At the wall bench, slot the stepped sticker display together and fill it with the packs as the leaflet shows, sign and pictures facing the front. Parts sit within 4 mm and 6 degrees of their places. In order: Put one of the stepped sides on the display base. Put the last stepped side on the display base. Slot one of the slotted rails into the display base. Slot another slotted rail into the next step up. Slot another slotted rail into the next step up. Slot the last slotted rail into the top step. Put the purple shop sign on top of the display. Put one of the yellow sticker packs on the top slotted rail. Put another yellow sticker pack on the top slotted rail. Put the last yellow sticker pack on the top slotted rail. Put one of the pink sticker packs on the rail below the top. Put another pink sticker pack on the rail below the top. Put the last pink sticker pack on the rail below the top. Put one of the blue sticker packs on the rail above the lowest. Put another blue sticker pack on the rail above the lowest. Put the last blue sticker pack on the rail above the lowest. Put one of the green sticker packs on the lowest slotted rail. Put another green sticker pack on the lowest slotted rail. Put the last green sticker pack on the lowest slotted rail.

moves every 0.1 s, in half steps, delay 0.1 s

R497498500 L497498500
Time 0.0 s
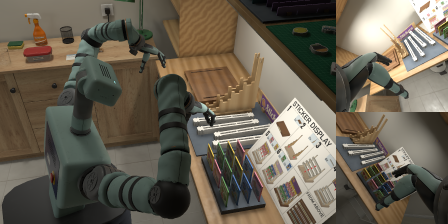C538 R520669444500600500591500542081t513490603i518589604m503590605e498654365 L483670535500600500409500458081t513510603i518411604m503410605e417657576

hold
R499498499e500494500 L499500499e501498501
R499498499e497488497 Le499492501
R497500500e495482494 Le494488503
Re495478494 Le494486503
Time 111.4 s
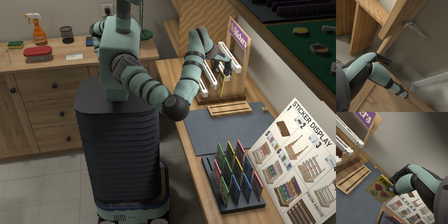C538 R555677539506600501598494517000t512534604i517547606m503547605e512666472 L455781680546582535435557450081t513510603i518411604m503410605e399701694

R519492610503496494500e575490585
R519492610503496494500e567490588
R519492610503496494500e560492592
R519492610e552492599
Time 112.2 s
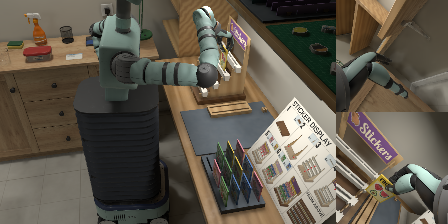C538 R564674586511599503597489520000t512534604i517547606m503547605e535661514 L455781681546582535435557450081t513510603i518411604m503410605e399701694

R513496610e512504605
R513496610503496494500
R513498610
R515496608
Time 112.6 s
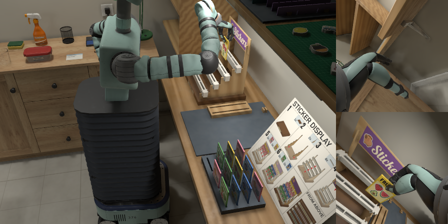C538 R569674610512599503597487521000t512534604i517547606m503547605e536660536 L455781681546582535435557450081t513510603i518411604m503410605e399701694

R514496607
R511498604
R509502587
R504504564
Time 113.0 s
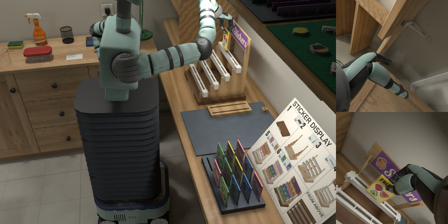C538 R572674630512599503597487521000t512534604i517547606m503547605e532658553 L455781681546582535435557450081t513510603i518411604m503410605e399701694

R501510534
R498516513
R496510501500498497500
hold
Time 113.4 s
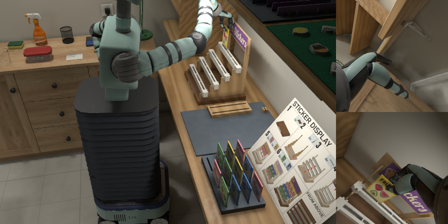C538 R573677639513599504597486521000t512534604i517547606m503547605e528658562 L455781681546582535435557450081t513510603i518411604m503410605e399701694

hold
hold
hold
hold
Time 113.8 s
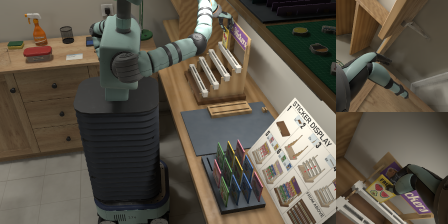C538 R573677639514599504597486522000t512534604i517547606m503547605e528658562 L455781681546582535435557450081t513510603i518411604m503410605e399701694

R496496496
hold
hold
R497498497
hold
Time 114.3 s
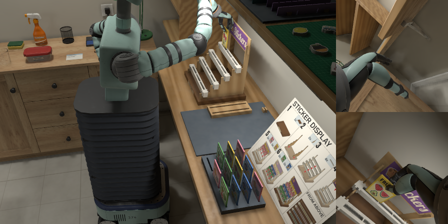C538 R573677639514599504596486522000t512534604i517547606m503547605e528658562 L455781681546582535435557450081t513510603i518411604m503410605e399701694

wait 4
R497496497
hold
Re497520508
Re493542520
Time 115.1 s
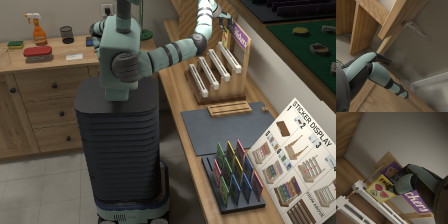C538 R573677639514599504596485522000t512534604i517547606m503547605e528658561 L455781681546582535435557450081t513510603i518411604m503410605e399701694

Re489550526
Re485550528
Re482546530
Re483532523
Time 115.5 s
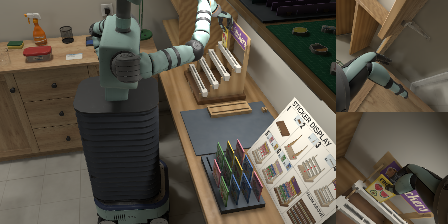C538 R573677639513599504597486522000t512534604i517547606m503547605e525671568 L455781681546582535435557450081t513510603i518411604m503410605e399701694

hold
hold
hold
hold
R499496499503500497500
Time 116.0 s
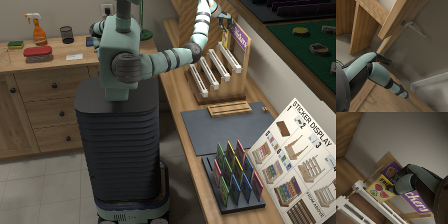C538 R573677639514599504597486522000t512534604i517547606m503547605e524672569 L455781681546582535435557450081t513510603i518411604m503410605e399701694

R496498498504500496500e506504489
R496500498507500496500e509504483
R497500497509498495500e511506482
R496500498507498496500
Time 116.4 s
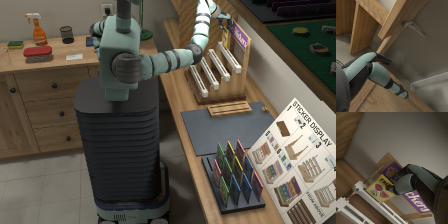C538 R573678639517598508596482521000t512534604i517547606m503547605e526674566 L455781681546582535435557450081t513510603i518411604m503410605e399701694

R496500498506498497500e506500486
R497502500503500497500e506494489
R499504499501500499500e505494490
R497512497e505500490
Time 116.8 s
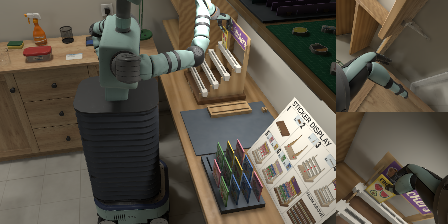C538 R573679640519598511595479521000t512534604i517547606m503547605e527674564 L455781681546582535435557450081t513510603i518411604m503410605e399701694

R497518497e505502490
R500522497e505504490
R500520497e505502493
R500510497
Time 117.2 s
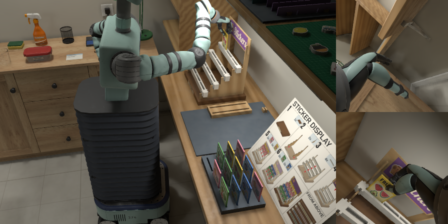C538 R573684640519597512595479522000t512534604i517547606m503547605e529674561 L455781681546582535435557450081t513510603i518411604m503410605e399701694

hold
hold
hold
hold
R499498499503500486500t500501500i500498499m500499500
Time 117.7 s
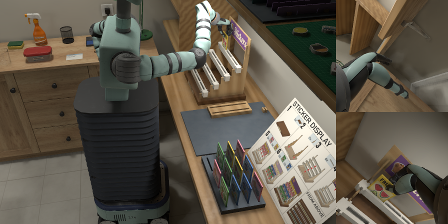C538 R573685640519598511595479522000t512534604i517547606m503547605e529674561 L455781681546582535435557450081t513510603i518411604m503410605e399701694

R499498499504500475500t500499500i500499500m500499500
R497498497502500482500i500501500m500501500
Rt500499500i500502500m500502500
Rt500498500i500503500m500503500
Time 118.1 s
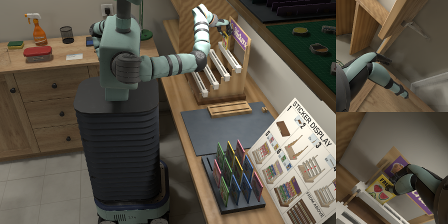C538 R573685640531594513592467521003t512533604i517548606m503548606e529677559 L455781681546582535435557450081t513510603i518411604m503410605e399701694

R499494499t500497500i500503500m500503500
R499482499i500503500m500501500
R497472497t500498500i500501500
R496466490t501498500i501500499
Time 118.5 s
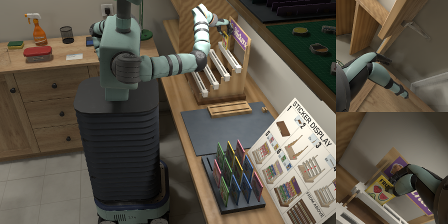C538 R574683640531594513592467521008t512530604i517552606m503550606e529675559 L455781681546582535435557450081t513510603i518411604m503410605e399701694

R494464478i501499499e508482488
R491474449e520478454
R487490420498502504500e528478421
R485502400498502507500e525492409
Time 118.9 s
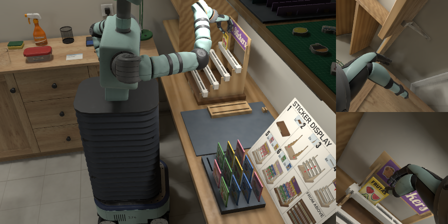C538 R572677632531594513592467521009t513529604i518551605m503550605e533671549 L455781681546582535435557450081t513510603i518411604m503410605e399701694

R485504392497502508500
R484506390495502510500
R485508392494502511500
R487508390494502511500
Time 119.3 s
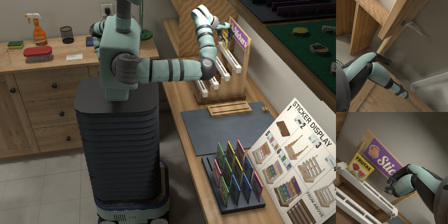C538 R569679609526596511594472521009t513528604i518551605m503550605e536674529 L455781681546582535435557450081t513510603i518411604m503410605e399701694

R487508390495502510500
R487510388495504510500
R488512389494504511500
R488512389494502511500e471512410
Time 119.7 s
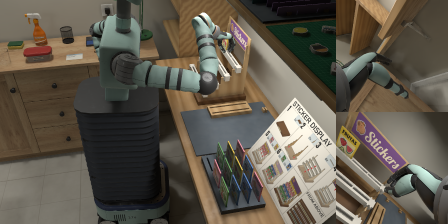C538 R567681585520598508596479520009t513528604i518551605m503550605e533676507 L455781681546582535435557450081t513510603i518411604m503410605e399701694

R489512391495502510500
R489514391495502510500
R491516389495502510500e449514411
R491518389495504510500e443518420
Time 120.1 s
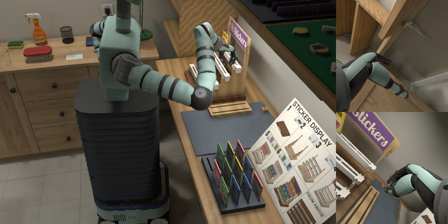C538 R565684564514599505597485519009t513528604i518551605m503550605e527679492 L455781681546582535435557450081t513510603i518411604m503410605e399701694

R492518391495504510500e440518425
R492518391495502507500e432520429
R492520391497502506500e426524434
R494520392e423528443
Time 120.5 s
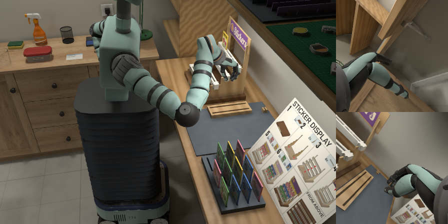C538 R563689540508600503598492518009t513528604i518551605m503550605e513684475 L455781681546582535435557450081t513510603i518411604m503410605e399701694

R495522391e420532451
R495522391497500500500e421534461
R495522394e426534470
R495524394e430538477
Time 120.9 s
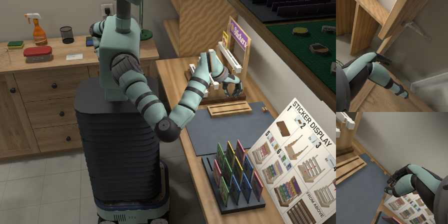C538 R562695514507600502598493518009t513528604i518551605m503550605e492693463 L455781680546582535435557450081t513510603i518411604m503410605e399701694

R496526392e438538486
R499526392e448538493
R498526394e459534500
R498526394e467530503
